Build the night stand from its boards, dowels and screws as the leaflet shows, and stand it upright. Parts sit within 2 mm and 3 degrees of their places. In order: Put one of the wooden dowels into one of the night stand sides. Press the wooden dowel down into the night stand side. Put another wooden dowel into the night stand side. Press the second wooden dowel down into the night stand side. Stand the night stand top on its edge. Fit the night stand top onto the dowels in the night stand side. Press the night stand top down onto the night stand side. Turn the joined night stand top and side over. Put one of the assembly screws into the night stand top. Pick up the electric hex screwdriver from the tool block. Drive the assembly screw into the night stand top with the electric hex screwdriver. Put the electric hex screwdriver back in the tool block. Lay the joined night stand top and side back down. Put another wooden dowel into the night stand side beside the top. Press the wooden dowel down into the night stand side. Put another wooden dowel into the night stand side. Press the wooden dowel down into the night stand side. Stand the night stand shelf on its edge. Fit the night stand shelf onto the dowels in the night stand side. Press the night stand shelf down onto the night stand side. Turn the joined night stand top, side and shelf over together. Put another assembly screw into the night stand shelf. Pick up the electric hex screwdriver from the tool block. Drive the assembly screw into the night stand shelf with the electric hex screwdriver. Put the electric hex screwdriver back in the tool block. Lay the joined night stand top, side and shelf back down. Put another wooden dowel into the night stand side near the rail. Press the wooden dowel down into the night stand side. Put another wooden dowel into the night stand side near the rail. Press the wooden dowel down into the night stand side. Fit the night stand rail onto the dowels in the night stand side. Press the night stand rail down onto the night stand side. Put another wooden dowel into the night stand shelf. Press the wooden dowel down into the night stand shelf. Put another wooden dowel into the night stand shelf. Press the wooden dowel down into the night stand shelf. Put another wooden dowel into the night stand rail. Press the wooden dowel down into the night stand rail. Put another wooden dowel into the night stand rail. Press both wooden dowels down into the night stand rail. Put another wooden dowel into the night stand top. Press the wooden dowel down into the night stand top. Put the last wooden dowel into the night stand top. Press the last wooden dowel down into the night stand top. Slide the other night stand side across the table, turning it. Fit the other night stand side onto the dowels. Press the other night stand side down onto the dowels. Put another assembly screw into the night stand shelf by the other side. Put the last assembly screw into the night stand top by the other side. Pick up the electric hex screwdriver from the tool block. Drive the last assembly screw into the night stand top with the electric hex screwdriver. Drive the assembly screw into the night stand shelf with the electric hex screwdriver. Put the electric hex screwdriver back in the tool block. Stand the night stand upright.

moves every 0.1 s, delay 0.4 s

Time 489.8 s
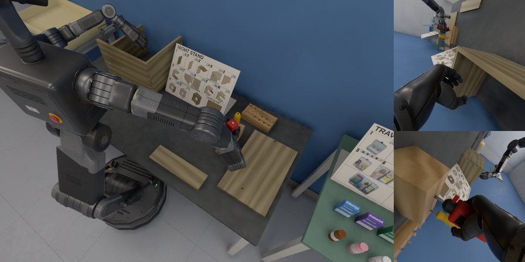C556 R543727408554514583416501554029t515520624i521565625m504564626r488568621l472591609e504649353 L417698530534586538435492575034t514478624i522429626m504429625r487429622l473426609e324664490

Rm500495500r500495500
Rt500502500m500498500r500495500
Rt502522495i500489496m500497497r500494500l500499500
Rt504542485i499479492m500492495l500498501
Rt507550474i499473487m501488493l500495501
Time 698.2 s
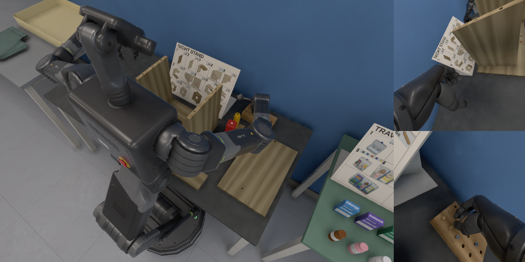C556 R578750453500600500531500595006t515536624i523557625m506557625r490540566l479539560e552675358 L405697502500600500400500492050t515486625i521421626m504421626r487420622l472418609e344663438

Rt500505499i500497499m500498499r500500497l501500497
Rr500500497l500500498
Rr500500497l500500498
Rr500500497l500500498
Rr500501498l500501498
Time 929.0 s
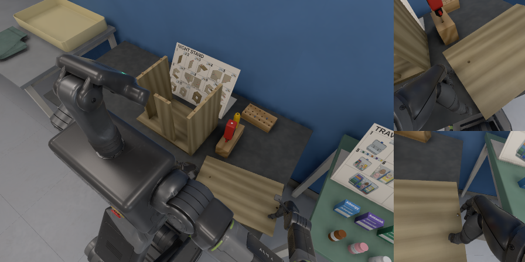C556 R584759314465593513577520561043t515504624i514581625m506543574r490540566l479539560e555661240 L491760351513593467446479418069t515506624i510386619m506457574r490460566l479461560e403713387

R470497491501496502500i504495500 L506495506499499497500i516516507
R472496495502496502500i504498500 L505495504499500497500i514515505
R473497495i505499500 L506496502499501497500i513514504
R473497494502497502500i505501500 L507496502499501497500i512514504
R476497495i505501501 L507495501499501497500i511515504
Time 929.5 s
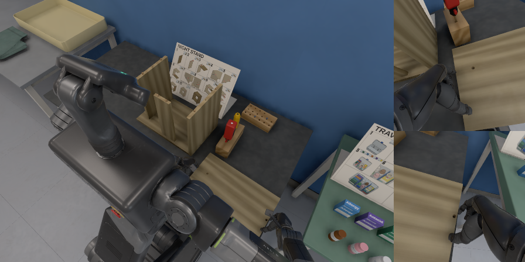C556 R574760302465593510574521564039t515504624i517574625m506543574r490540566l479539560e557648238 L492760358518593469457479412066t515506624i515392623m506457574r490460566l479461560e401713388

R481497498501496502500i505499501e493500492 L506495499499501497500i510515504
R486498501i505498501e495502495 L505496499i509516504
R493499500i506497501e497502497 L502496500i508516504
R499499499 L499496502i508516503
R503499497 L496496503i507515503
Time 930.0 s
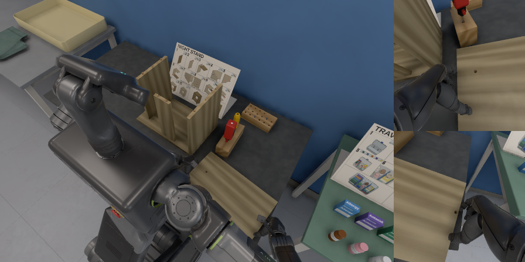C556 R566759297464593510573521565045t515504624i516585626m506543574r490540566l479539560e553648232 L492760362521593470462480410065t515506624i518396624m506457574r490460566l479461560e400713388

R505497497i504496500 L495495504
R505493498i504498500e488505490 L494491505i503508501
R504486499i501500500e475512481 L495485505i501503500
R503476499i497503499e463519475 L497476504i499499500
R501472499i495504499e463517477 L498473503i495491499
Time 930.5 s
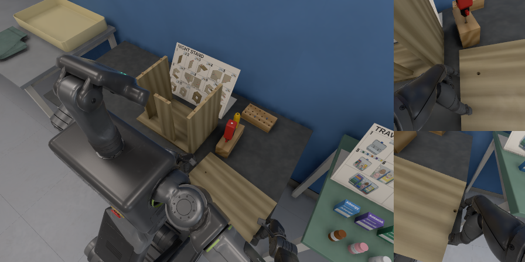C556 R566759295463592510571521567045t515504624i519586626m506543574r490540566l479539560e548650228 L490759364522593470461480410059t515506624i523407627m506457574r490460566l479461560e398712389

R500479500i495504499e476510486 L499481501i493490498
R500491501e491503495 Li494493498
L500499501i495496498
Ri499500500
hold
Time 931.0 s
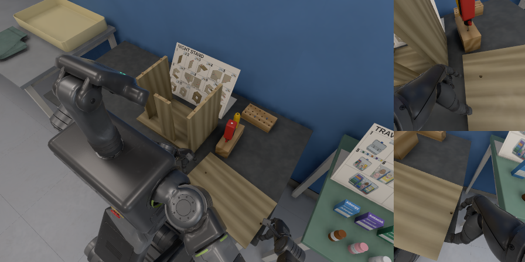C556 R567750294463592510570521568046t515504624i517588625m506543574r490540566l479539560e536655220 L489750366522593469459480411060t515506624i522406627m506457574r490460566l479461560e396711393

hold
hold
R500499502 L500500503
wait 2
R500499502
hold
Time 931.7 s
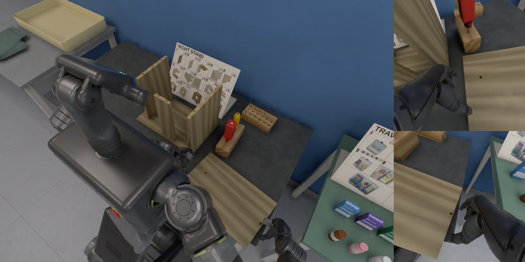C556 R567750294462592510570521568047t515504624i515589625m506543574r490540566l479539560e534656219 L489749365522593469459480411062t515506624i515400625m506457574r490460566l479461560e397710393

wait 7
R500499503 L501500502 B499500500
R501499504 L502500504 B497500500
R502499505 L502499505 B496500500
R503499505 L502499506 B495499500
R503500507 L503499507 B493499500
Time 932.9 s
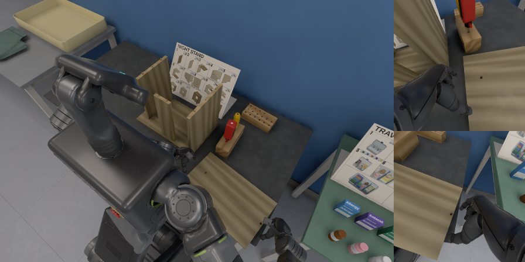C556 R568750294462592510570521568047t515504624i515589625m506543574r490540566l479539560e534656219 L489749366522593469459480411062t515506624i515400625m506457574r490460566l479461560e397710393

R504500509 L504500508 B492499500
R504499510 L505500509 B491499499
R506498511 L505500510e505497507 B490499499
R506499511 L506499512 B489499500
R507499513 L506499513 B488499500
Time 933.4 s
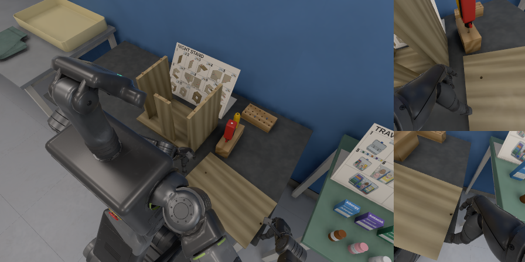C556 R568750294462592510570521568047t515504624i515589625m506543574r490540566l479539560e535656218 L489749366522593469459480411062t515506624i515400625m506457574r490460566l479461560e396710392

R507499514 L507500514 B487499499
R507499514e516495512 L507500514 B486499499
R507499515e517494513 L508499514 B486498500
R508499516 L508499515 B485498500
R509499517 L509500516 B484499499
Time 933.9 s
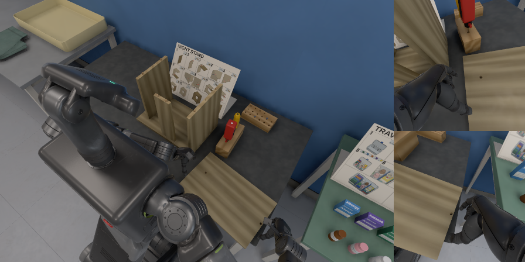C556 R568750294462592510570521568047t515504624i515589625m506543574r490540566l479539560e537656217 L489749366522593469459480411062t515506624i515400625m506457574r490460566l479461560e395708390

R509499517 L508500517 B483499499
R508499517 L508499517 B483498499
R509499516 L508499517 B483498499
R510499516 L510499517 B483498499
R510499518 L510500517e508495507 B483498500
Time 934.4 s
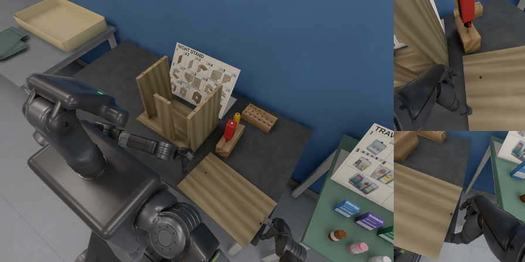C556 R568750294462592510570521568047t515504624i515589625m506543574r490540566l479539560e540654216 L489750366522593469459480411062t515506624i515400625m506457574r490460566l479461560e393707386

R509499518500499500500 L509499517e507494508 B483498500
R509499518 L508500517500499500500 B483499500
R508499518 L509499518 B482499499
R508499517 L508500517 B483499499
R509499516 L508499517 B484498499
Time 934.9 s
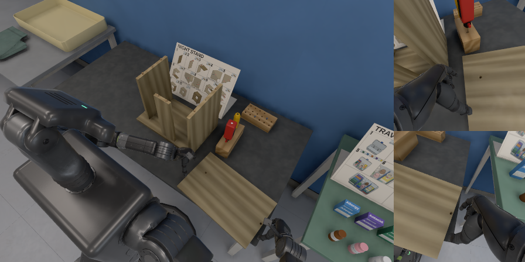C556 R568750294462592510571521568047t515504624i515589625m506543574r490540566l479539560e539659213 L489749366522593469459480411062t515506624i515400625m506457574r490460566l479461560e392705381

R509499515 L508499515 B485498500
R508499516 L509500515 B485498500
R508499515 L508499515 B485499499
R507499514 L507499514 B486499499
R506499513 L506499512 B487499499
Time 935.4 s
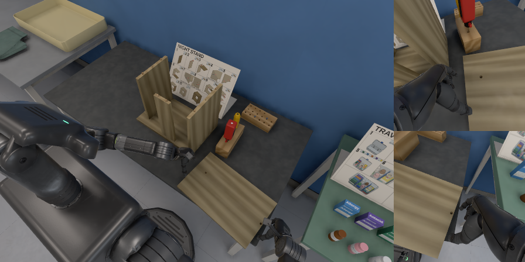C556 R567750293462592510570522568047t515504624i515589625m506543574r490540566l479539560e534668210 L489749366522593469459480411062t515506624i515400625m506457574r490460566l479461560e390703376

R506499512 L506500511 B488499500
R506499511 L506499511 B489499500
R505499510 L505499510 B490499500
R504499510 L504499509e504495505 B491499499
R503499508 L503500508 B493499500
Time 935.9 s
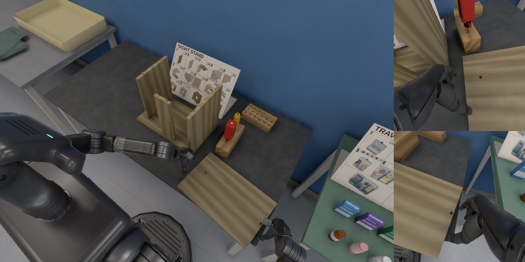C556 R567750293462592510570522568047t515504624i515589625m506543574r490540566l479539560e530675209 L489749365522593469459480411062t515506624i515400625m506457574r490460566l479461560e389702371

R503499506 L502500507 B494499500
R503499506 L502500506 B495499500
R502499505 L502499504 B496500499
hold
L500499502 B499500500
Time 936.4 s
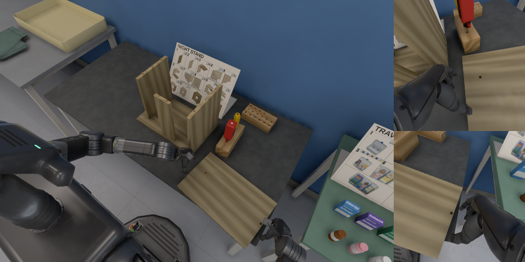C556 R567750293462592510570522568047t515504624i515589625m506543574r490540566l479539560e528678209 L489749365522593469459480411062t515506624i515400625m506457574r490460566l479461560e389700368

hold
hold
hold
hold
R495502498501502499500t500499500i500501500 L496503496500501499500t500498500i500503500
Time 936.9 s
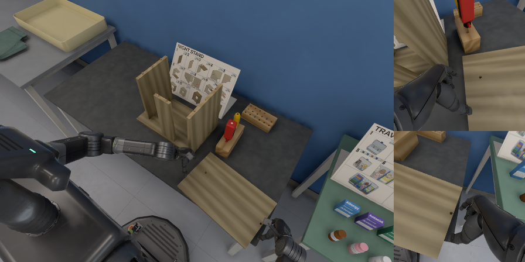C556 R567750293462592510570522568047t515504624i515589625m506543574r490540566l479539560e528680209 L489749366522593469459480411062t515506624i515400625m506457574r490460566l479461560e389699367

R490507495501505499500t500495500i500505500 L492508492501503499500t500495501i500506501
R484512491502508498500 L488513487502505498500t500478502i500522502m500500498r500500498l500499498
R481515490503510497500 L487516485503506498500t500497500i500502500m501500500r499500500l500499500
R481516491503509497500 L488518485502505498500t500485500i501514500m500500499r500500498l500500499
R484516495502507498500 L492518488501504498500t500509498i500491498m500500501r500500501l500501501
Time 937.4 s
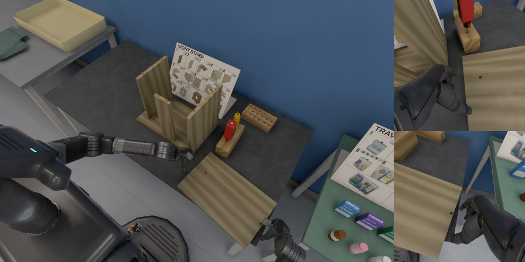C556 R567751293463592511572521567048t515504624i515590625m506543574r490540566l479539560e527679208 L489750365522592469458480411060t515505624i515403625m506457574r490460566l479461560e388699367

R489513500 L499514490
R491510505 L505510491
R490505509 L511505491i500496500
R488502511500500500500 L512502490t500501500
R488500511 L512500489
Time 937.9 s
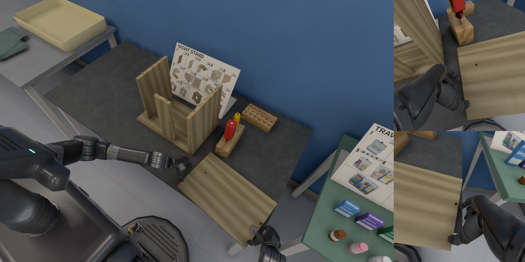C556 R559758290468593519581516557054t515500624i515594625m506543574r490540566l479539560e522681202 L484758359522593470451484414045t515494625i515413626m506457574r490460565l478461559e382703364

R489500510i505498501 L511501489
R490500510i506494502 L510501490i506503501
Ri507490503 L509501490499503498500
Ri508487504 Li507505502e505499500
Ri508485504 Li508506502
